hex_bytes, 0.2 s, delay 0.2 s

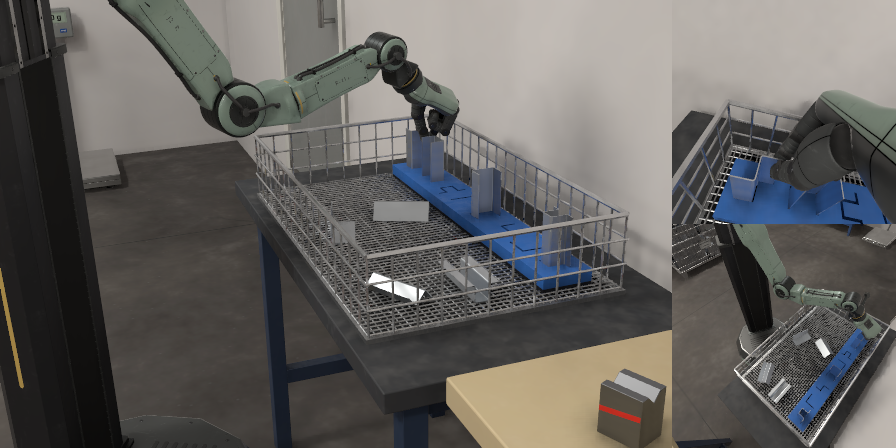R 187 519 1858, -8 92 37, 99 2 14, 0, tips 19 45 150, 22 63 151, 8 54 75, -14 51 67. Base. Camera 644, -1 36 93, 100 4 0

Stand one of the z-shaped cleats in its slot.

8267FB7A5800800800E5A8017B57FE7FD8557F88007ED84D8007F7839800800800
